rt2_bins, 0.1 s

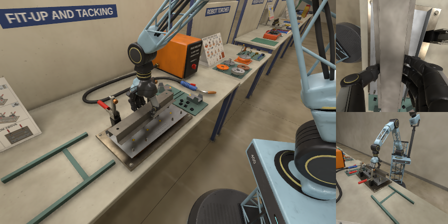R 610 -282 955, -1 0 -100, 86 -51 -1, 46, tips 0 -37 176, 30 32 178, 0 32 179, -30 32 178. Base. Camera 472 284 1433, 4 -77 -64, -99 -10 5

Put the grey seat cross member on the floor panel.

0 130 119 126 128 127 124 203 128 128 128 128 128 128 128 128 128 128 128 128 128 128 128
